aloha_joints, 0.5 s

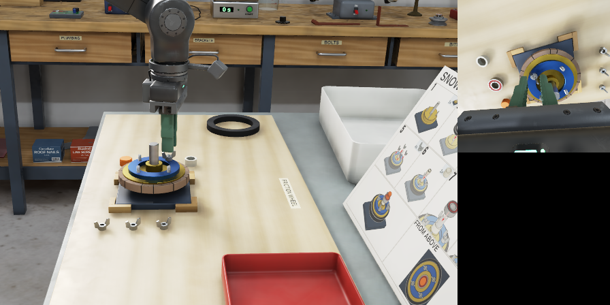R joints -11 35 85 0 60 20, 556 27 102, 0 0 -100, -16 -99 0, 20. Torso joints 436. Base. Camera 581 -1016 500, 7 93 -37, 100 -7 4
[-0.186, 0.608, 1.484, 0.002, 1.051, 0.349, 0.18, 0.436, 0.000, 0.000, 0.000]

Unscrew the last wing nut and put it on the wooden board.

[-0.183, 0.608, 1.482, 0.003, 1.053, 1.381, 0.18, 0.436, 0.000, 0.000, 0.000]
